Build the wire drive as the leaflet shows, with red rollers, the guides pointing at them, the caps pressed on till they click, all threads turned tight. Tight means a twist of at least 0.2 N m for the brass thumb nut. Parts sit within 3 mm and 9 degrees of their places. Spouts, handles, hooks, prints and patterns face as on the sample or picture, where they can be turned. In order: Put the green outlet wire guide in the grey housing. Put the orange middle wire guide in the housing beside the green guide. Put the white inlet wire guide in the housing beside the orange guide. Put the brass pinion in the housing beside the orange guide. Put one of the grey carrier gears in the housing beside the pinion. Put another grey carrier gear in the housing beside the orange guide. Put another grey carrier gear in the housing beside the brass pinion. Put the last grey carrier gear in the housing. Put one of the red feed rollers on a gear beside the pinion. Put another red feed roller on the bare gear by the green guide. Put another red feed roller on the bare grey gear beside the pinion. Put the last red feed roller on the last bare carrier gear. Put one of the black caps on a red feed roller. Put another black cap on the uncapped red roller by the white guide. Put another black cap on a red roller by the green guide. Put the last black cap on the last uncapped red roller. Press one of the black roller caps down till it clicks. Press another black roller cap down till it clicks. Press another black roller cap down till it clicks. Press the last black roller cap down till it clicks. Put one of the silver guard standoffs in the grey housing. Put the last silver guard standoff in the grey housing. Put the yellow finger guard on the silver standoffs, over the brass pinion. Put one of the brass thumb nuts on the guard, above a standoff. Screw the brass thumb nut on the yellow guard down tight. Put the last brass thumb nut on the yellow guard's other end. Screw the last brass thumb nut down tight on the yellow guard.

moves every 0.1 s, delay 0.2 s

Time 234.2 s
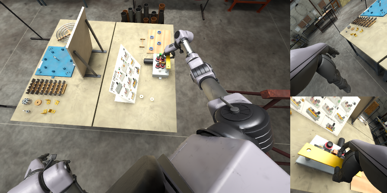C572 R552679398511599495404512525018t515523609i523568609m505545563r488543555l472540551e577616318 L390639212500600500599500483096t515512623i526395624m505394625r484394622l460398603e445642151

R500506500
R499505501
R500505500
hold
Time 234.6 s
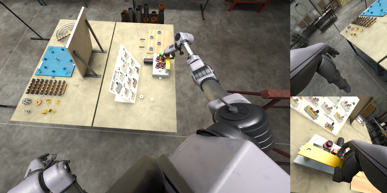C572 R552681398509600498404509526018t515523609i523568609m505545563r488543555l472540551e579617317 L390639212500600500599500483096t515512623i526395624m505394625r484394622l460398603e445642151

R500501500
hold
R500500500
hold
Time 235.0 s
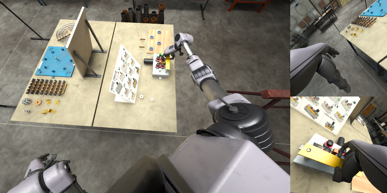C572 R552682398509600498404509526018t515523609i523568609m505545563r488543555l472540551e578617317 L391639212500600500599500483096t515512623i526395624m505394625r484394622l460398603e445642151

R500504500
R500508500
R500509500
R500507500
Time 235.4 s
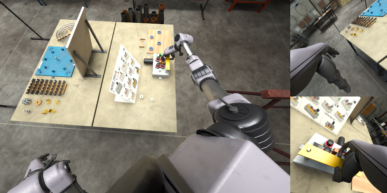C572 R552684398509600497404510526018t515523609i523568609m505545563r488543555l472540551e577618317 L391639212500600500599500483096t515512623i526395624m505394625r484394622l460398603e445642151

R500504501
hold
hold
hold
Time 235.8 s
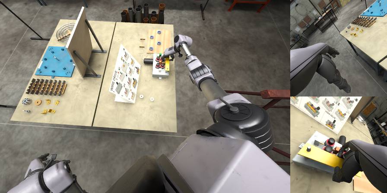C572 R552686398509600498404509526018t515523609i523568609m505545563r488543555l472540551e576617318 L390639212500600500599500483096t515512623i526395624m505394625r484394622l460398603e445642151

Rt500504499i500496499
Rt500501500i500499500
Rt500499500i500501500
hold
Rt500499500i500501500
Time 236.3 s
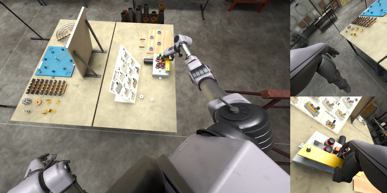C572 R552686398509600498404509526019t515523609i523569610m505545563r488543555l472540551e576617318 L391639212500600500599500483096t515512623i526395624m505394625r484394622l460398603e445642151

Rt500498500i500502500m500500501r500499501l500500501
Rt500495500i500505500m500499505r500499505l500499504
Rt500496500m500498507r500497506l500499504
Rm500498508r500498507l500499505
Rm500500506r500499505l500499504
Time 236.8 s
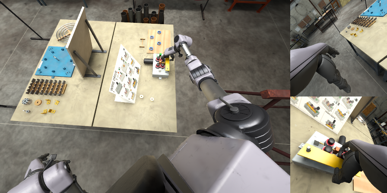C572 R552686398509600498404510526025t515519609i523573610m505544567r488541560l472539554e576617318 L391639212500600500599500483096t515512623i526395624m505394625r484394622l460398603e445642151

R500499500r500500504l500499503
R499490499m500500502l500499502
R498481495500500501500m500500501
R493477482501500502500
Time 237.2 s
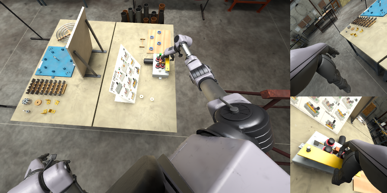C572 R552685398509600498404509526026t515518609i523574610m505544573r489540565l473538559e577618317 L390639212500600500599500483096t515512623i526395624m505394625r484394622l460398603e445642151

R487480468
R480488455500499502500
R476495449500499503500
R476502446500499504500
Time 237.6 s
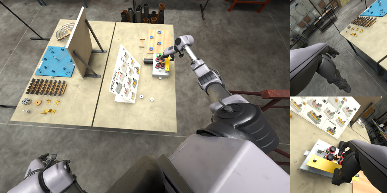C572 R546676387508600499404508526026t515518609i523574610m505544574r489540566l473538559e593622308 L391639212500600500599500483096t515512623i526395624m505394625r484394622l460398603e445642151

R477507447500500504500
R477510451500500504500
R479511455500500503500
R484512466500500503500
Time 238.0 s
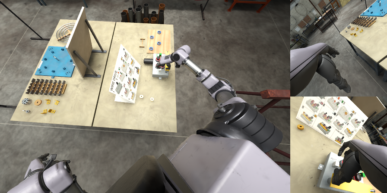C572 R537678365503600500403503525026t515518609i523574610m505544574r489540566l473538559e605625295 L391639212500600500599500483096t515512623i526395624m505394625r484394622l460398603e445642151

R490511478
R495507490
hold
hold
